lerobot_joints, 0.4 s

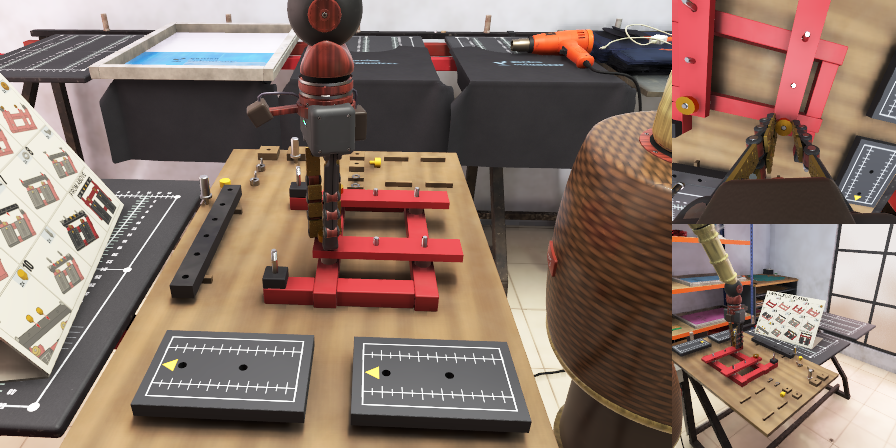R joints -13 13 40 98 0 29 168, 516 111 92, 0 0 -100, -41 91 0, 25. Torso joints 261. Camera 370 729 461, 18 -85 -50, -98 -21 -1
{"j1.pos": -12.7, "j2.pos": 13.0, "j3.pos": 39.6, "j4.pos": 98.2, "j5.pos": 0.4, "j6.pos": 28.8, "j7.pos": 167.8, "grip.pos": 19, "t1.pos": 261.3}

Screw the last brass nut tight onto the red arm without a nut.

{"j1.pos": -12.7, "j2.pos": 13.0, "j3.pos": 39.6, "j4.pos": 98.1, "j5.pos": 0.3, "j6.pos": 29.0, "j7.pos": 167.7, "grip.pos": 27, "t1.pos": 261.3}
